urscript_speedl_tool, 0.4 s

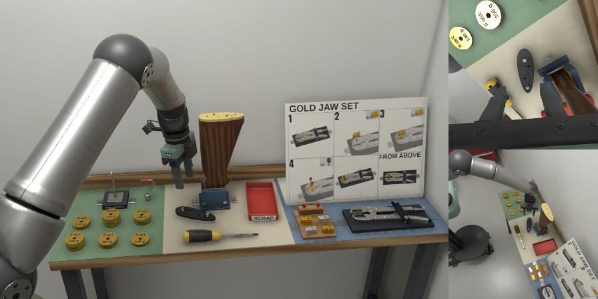R -115 686 1002, 10 99 -4, 36 0 93, 51. Camera 821, -1 51 86, 100 1 0

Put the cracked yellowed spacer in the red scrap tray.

speedl(in_tool([-0.031, 0.001, -0.220, -0.03, -0.01, -0.24]), a=5)
rq_move(138)
